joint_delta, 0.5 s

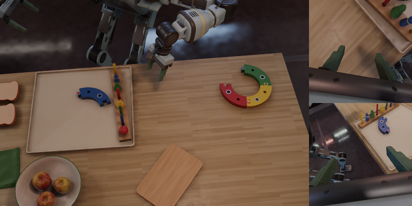R joints 86 48 -24 114 -62 89 -37, 440 -169 244, -11 82 -56, 99 15 2, 110. L joints 124 96 -80 129 -85 80 6, 402 412 134, 28 -15 -95, -47 -88 0, 68. Torso joints 307. Base. Camera 1291 867 1464, -48 -25 -84, -43 90 -2

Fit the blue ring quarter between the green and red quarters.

R499500500500500500499500 L485314523430527529394500 B500500500
